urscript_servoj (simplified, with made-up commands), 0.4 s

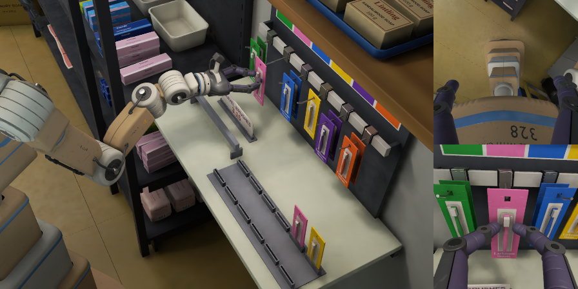R joints 21 7 6 92 35 -33 81, 576 -528 229, 77 -60 -20, -62 -79 0, 15, tips 0 -15 146, 0 17 147. L joints 161 -15 -119 82 -35 73 -63, 283 -26 437, 0 0 -100, 0 -100 0, 126, tips 0 75 146, 0 -74 147. Torso joints 606. Base. Camera -442 -917 1124, 61 30 -73, 45 -89 1
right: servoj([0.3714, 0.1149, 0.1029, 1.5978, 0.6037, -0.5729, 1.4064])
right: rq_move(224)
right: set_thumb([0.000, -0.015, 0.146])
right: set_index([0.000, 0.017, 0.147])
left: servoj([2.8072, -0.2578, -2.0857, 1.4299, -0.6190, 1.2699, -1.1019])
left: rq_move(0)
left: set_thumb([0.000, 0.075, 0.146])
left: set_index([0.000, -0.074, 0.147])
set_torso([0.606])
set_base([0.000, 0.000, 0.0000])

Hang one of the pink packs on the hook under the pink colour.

right: servoj([0.4114, 0.1292, 0.1203, 1.5118, 0.5604, -0.5400, 1.4458])
right: rq_move(254)
right: set_thumb([0.000, -0.013, 0.145])
right: set_index([0.000, 0.011, 0.145])
set_base([0.000, 0.000, -0.0002])
